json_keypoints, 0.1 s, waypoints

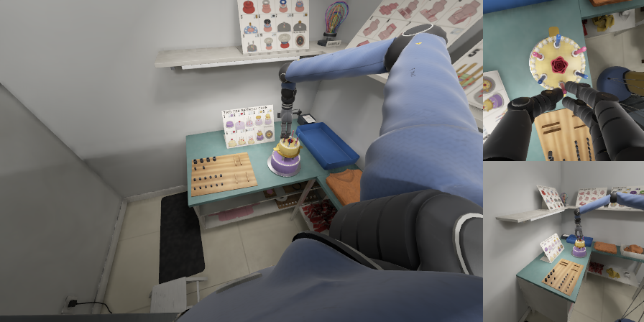R 713 -667 281, -14 -1 -99, -85 51 11, 0, tips 0 -11 177, 15 11 179, -15 8 177. Base. Camera 127 -49 910, 60 -32 -73, -48 -88 0
{"arm": {"points": [729.0, -665.6, 400.0, 721.2, -672.2, 280.0, 704.2, -661.9, 282.2], "thumb": [0.0, -10.9, 177.2], "index": [15.2, 11.0, 179.4], "middle": [-15.2, 8.2, 177.1]}, "base": [0.0, 0.0, 0.000]}

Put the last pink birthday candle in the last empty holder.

{"arm": {"points": [729.7, -665.6, 404.3, 724.3, -673.8, 284.0, 701.8, -660.2, 287.0], "thumb": [0.0, -15.6, 176.2], "index": [15.2, 15.7, 178.3], "middle": [-15.2, 13.9, 177.0]}}
